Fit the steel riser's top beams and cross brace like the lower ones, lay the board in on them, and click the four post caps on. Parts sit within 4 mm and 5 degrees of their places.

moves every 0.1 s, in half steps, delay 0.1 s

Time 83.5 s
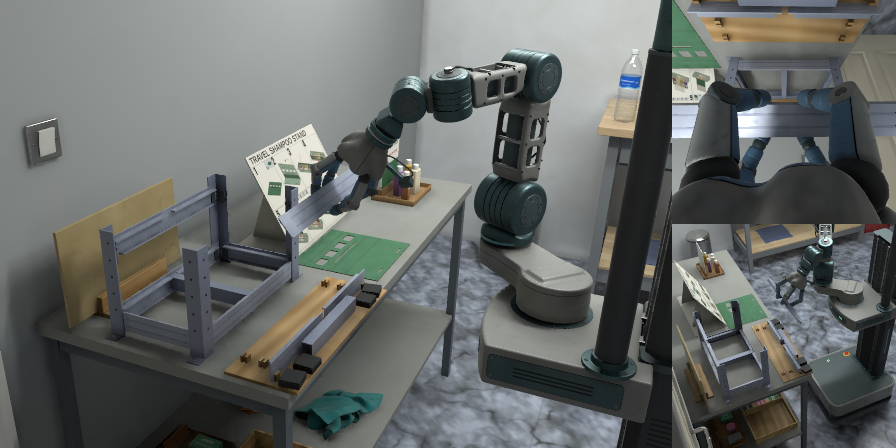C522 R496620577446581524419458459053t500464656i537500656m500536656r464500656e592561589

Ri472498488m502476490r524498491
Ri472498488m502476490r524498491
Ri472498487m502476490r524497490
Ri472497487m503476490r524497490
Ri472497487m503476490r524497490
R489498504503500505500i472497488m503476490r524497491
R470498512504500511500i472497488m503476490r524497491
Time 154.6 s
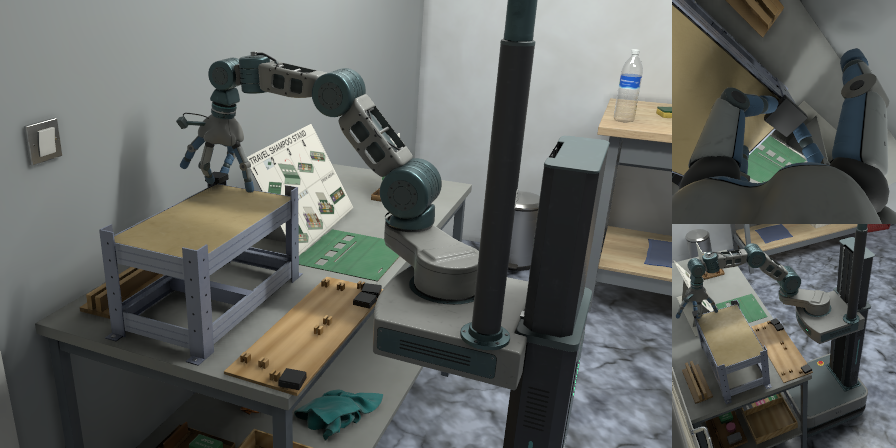C522 R422638661484599506542501591036t500476656i598500656m500531657r402500655e498578628

R502496500
R502494500
R502494500
hold
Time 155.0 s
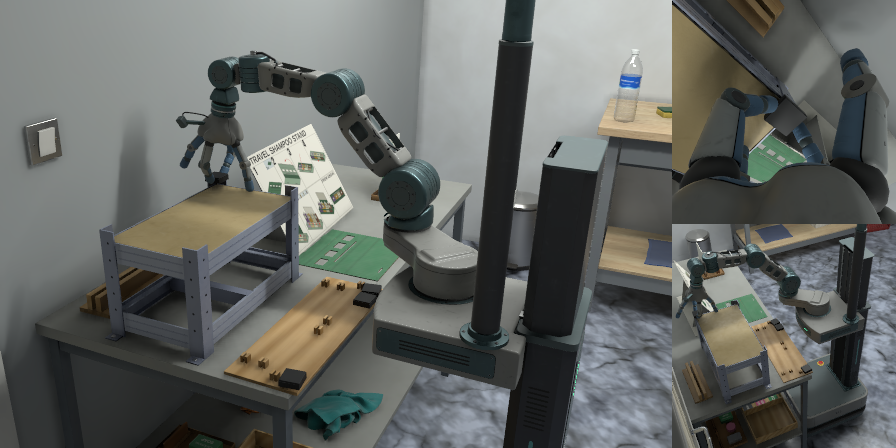C522 R422638662484599506542501591036t500476656i598500656m500530657r402500655e498578628

hold
R502500500
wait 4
R500500500
hold
hold
Rt500516492m500474488
Rt500505498m500492497
Rt500499500m500501500
Rt500497500m500503500
Rt500494500i502500499m500505500r498500499
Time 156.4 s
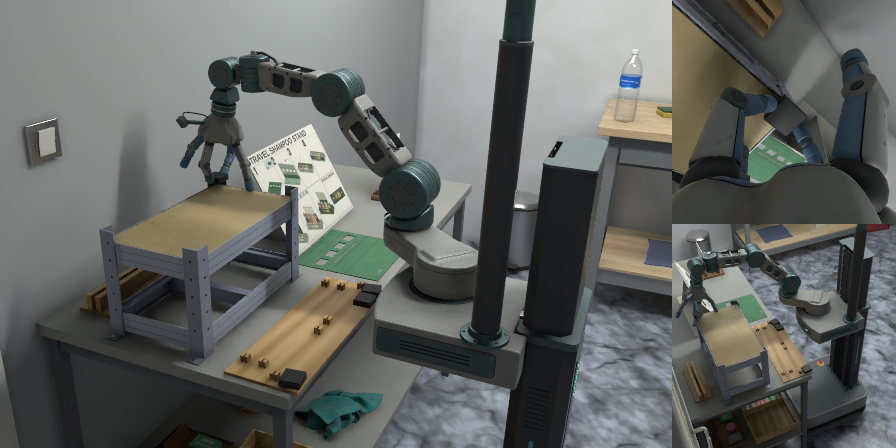C522 R422638662484599506542501591041t500473657i598500656m500533657r402500655e498578628

Rt500489500i514500492m500507500r487500493
Ri517500490m500505500r482500489
Rt500495500i517500489m500501500r483500489
R500494500i514500490r486500490
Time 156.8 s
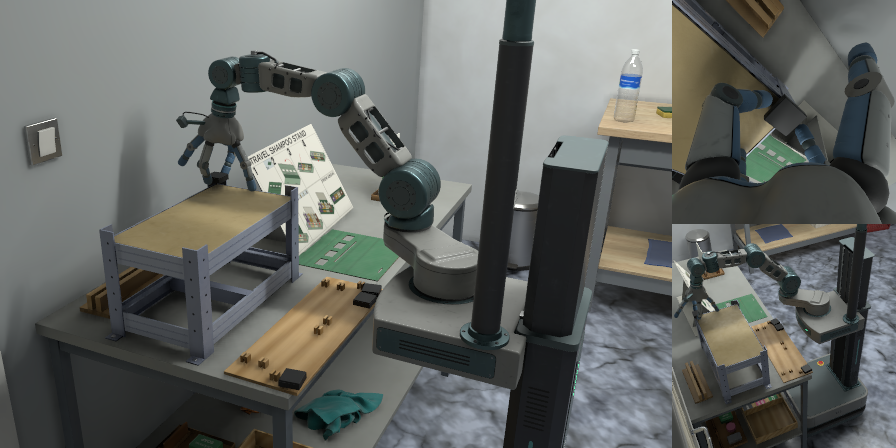C522 R422638662484599506542502591056t500463657i611500649m500538657r389500648e498578628

R502478500t500500501i510500492r490500492
R507460493503498504500i507500494
R522446469509486514500r496500497
R539444441517472523500
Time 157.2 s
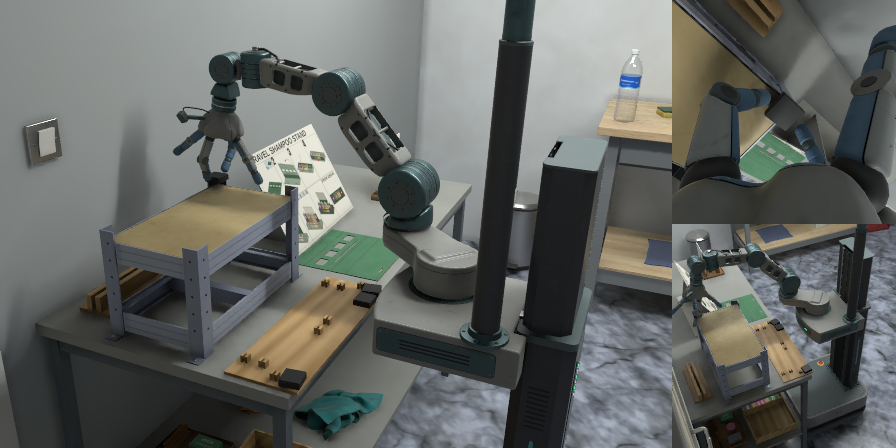C522 R423632660482598507540501592055t500463658i622500640m500537657r378500639e503574626

R546460417522454518500i501500499
R539484400524440505500
R529500392524434499500
R533502391524434497500
